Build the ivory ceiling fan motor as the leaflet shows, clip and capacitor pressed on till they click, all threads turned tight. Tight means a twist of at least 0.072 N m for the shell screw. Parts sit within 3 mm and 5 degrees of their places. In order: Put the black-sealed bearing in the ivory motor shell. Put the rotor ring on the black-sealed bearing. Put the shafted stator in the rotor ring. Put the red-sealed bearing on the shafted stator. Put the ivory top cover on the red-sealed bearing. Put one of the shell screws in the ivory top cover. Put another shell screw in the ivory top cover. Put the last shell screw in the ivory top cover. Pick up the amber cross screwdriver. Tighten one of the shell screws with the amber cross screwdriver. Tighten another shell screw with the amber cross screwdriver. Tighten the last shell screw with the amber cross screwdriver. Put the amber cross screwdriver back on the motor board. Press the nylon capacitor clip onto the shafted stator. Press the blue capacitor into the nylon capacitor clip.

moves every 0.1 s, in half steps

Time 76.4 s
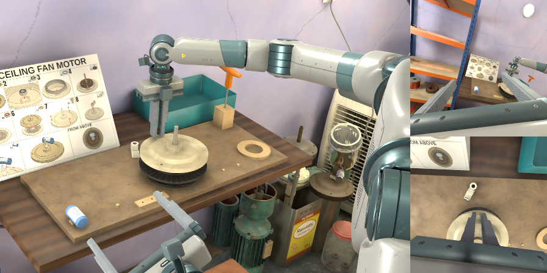C528 R484703616500600500584500554015e568630607 L479652447447508584575457551128e570705364

R501466498
R501436498500502500507
R501410498500508500500
R505396484500512500500
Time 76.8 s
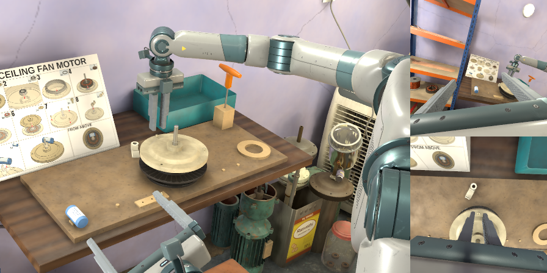C528 R484695616500600500585500553022e569627608 L478652447447508584575457551128e570705364

R509392459500516500500
R513410424500518500500
R520438393500520500500
R523466374500520500500e503498502
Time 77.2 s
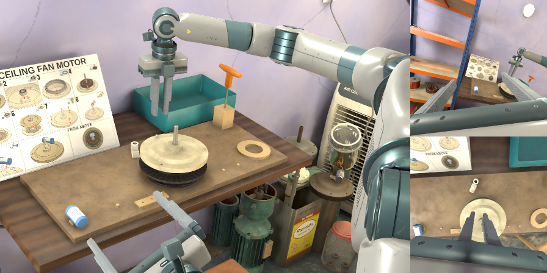C528 R485681606499600500589500545022e570621610 L479652447447508584575457551128e570705364

R526484361501518498500e493504496
R526496357499518497500
R525506354498516499500
R524528365498518499500
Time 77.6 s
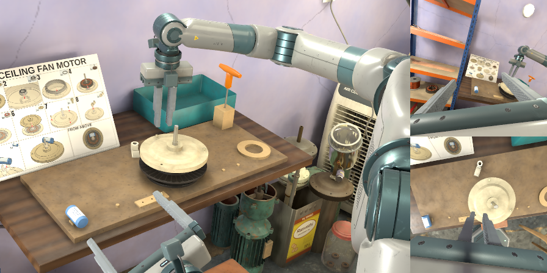C528 R488679587500600501593500536022e569623609 L478652447447508584575457551128e570705364

R522558382498520499500
R516592412498520499500
R512618446498520499500
R507632474498518499500
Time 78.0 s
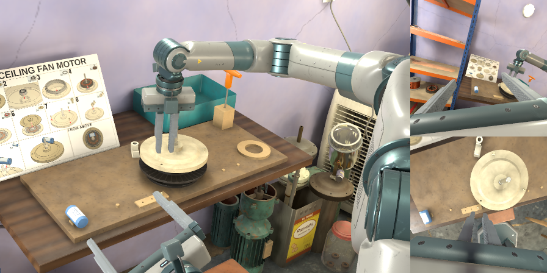C528 R491691568500600501597500525022e567630606 L478652447447508584575457551128e570705364

R505636489498518499500
R503624495499514502500
R504602498499510502500
R503570499
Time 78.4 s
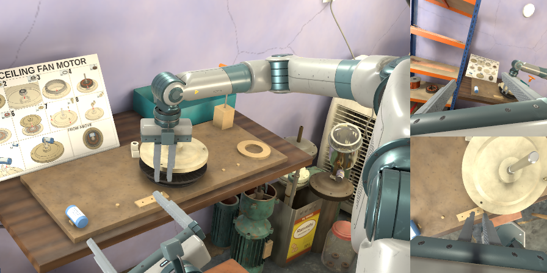C528 R492712567501600500599499516022e568641603 L478652447447508584575457551128e570705364

hold
R501514498
hold
hold
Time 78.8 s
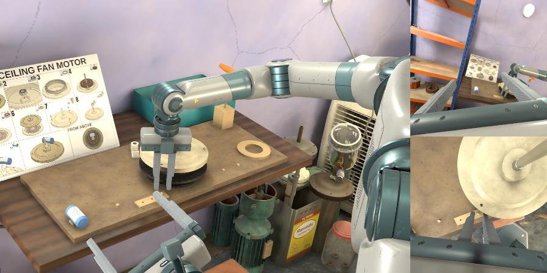C528 R492717567500600500599500515022e569643603 L478652447447508584575457551128e570705364

hold
R499508497
R498520496
R498528496
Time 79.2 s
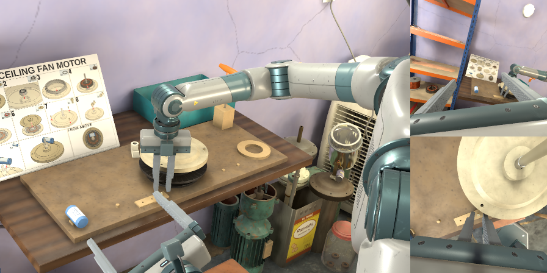C528 R491719567500600500599500516022e568644602 L478652447447508584575457551128e570705364

R499526497
R501518498
hold
hold
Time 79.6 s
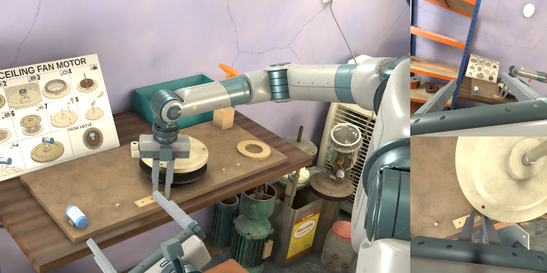C528 R491722566500600500599500516022e568645602 L478652447447508584575457551128e570705364

hold
R503498499500500500478
hold
hold
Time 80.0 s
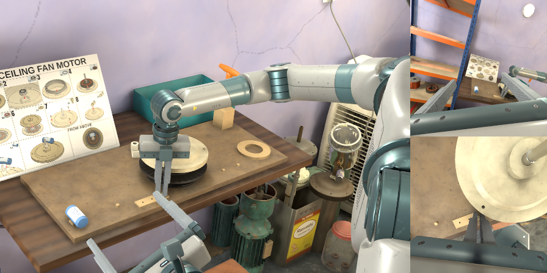C528 R491722566500600499599500516007e568645602 L478652447447508584575457551128e570705364

hold
R503494499
R503478499500502500500
R502456501500506500500e493476508
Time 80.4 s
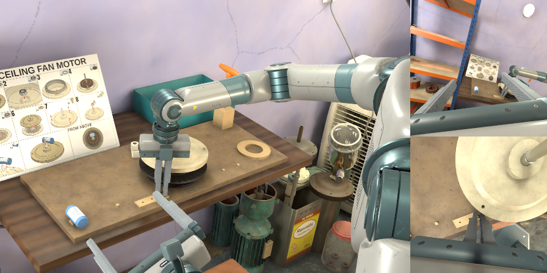C528 R491721566500600499599500515008e568645602 L478652447447508584575457551128e570705364

R497432501500516500500
R492414502500524500500
R485402505501534498500
R480398514501542498500
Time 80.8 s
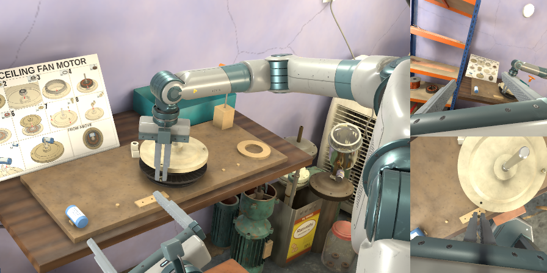C528 R490707567500600500600500501008e567639603 L478652447447508584575457551128e570705364

R487414532501544498500
R496440549500544500500
R506474555500536500500
R512500549500526500500
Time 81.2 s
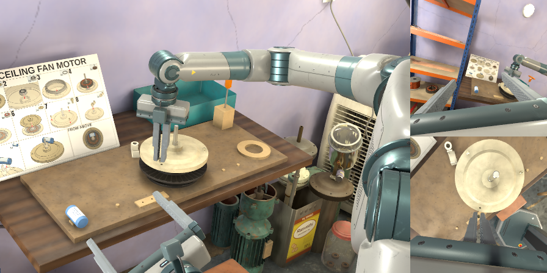C528 R489699575500600500598500478008e567635605 L478652447447508584575457551128e570705364

R511510532
R504508516502506501500
R501502505
hold
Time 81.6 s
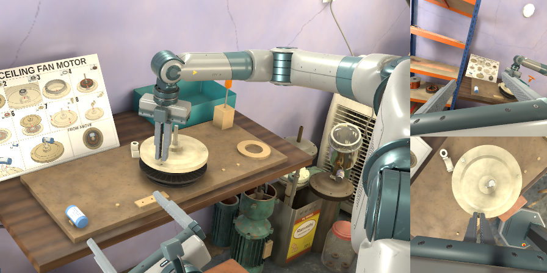C528 R489700578500600500597500474008e569635606 L478652447447508584575457551128e570705364

hold
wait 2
R504502498
R504506498
R504510498
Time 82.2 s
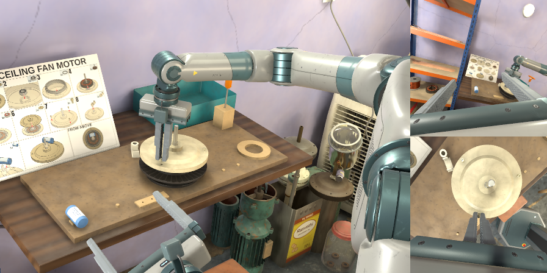C528 R490701578500600500597500474008e570635606 L478652447447508584575457551128e570705364

R503512499
R501512498
R501510498
R501510498
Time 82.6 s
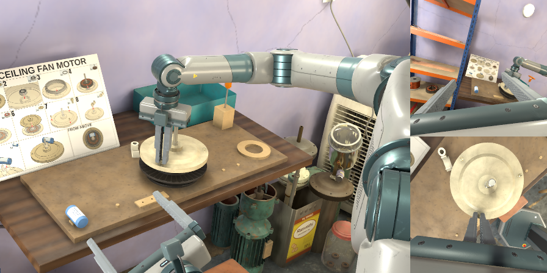C528 R490703578500600500597500474008e570636606 L478652447447508584575457551128e570705364

R501512498500502500500
R501510498500508500500
R501508498500516500500
R501506498500528500500
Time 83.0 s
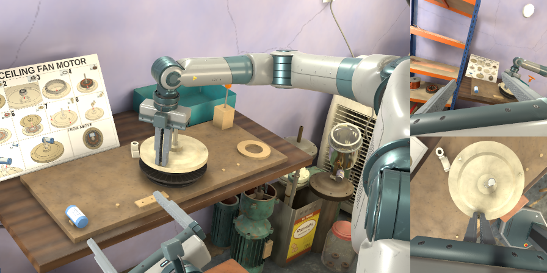C528 R490704578500600500596500470008e570637606 L479652447447508584575457551128e570705364

R501504498500536500500
R501498498500530500500
R501494498
R501492498500508500500
